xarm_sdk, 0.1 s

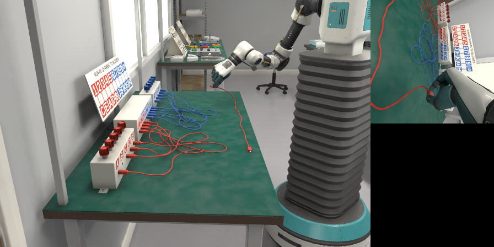R 412 -418 99, 7 -53 -85, 99 13 1, 2, tips 14 36 124, 15 61 126, 7 45 63, -10 42 56, -22 42 51. Base. Camera 1607 720 507, -61 -71 -35, -75 66 -1
arm.set_servo_cartesian([412.5, -418.4, 99.0, 179.5, 32.3, 97.0])
arm.set_gripper_position(17)
arm.move_thumb(14.2, 36.2, 124.4)
arm.move_index(15.4, 61.0, 125.8)
arm.move_middle(6.8, 45.1, 62.5)
arm.move_ring(-9.8, 42.4, 55.9)
arm.move_little(-21.8, 41.8, 51.0)
base.move(0.0, 0.0, 0.0)

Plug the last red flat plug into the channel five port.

arm.set_servo_cartesian([447.4, -409.8, 101.7, 178.9, 32.4, 106.4])
arm.set_gripper_position(0)
arm.move_thumb(18.2, 60.0, 114.3)
arm.move_index(19.8, 37.2, 115.8)
arm.move_middle(6.8, 45.2, 62.5)
arm.move_ring(-9.9, 41.9, 56.2)
arm.move_little(-21.3, 41.5, 51.4)
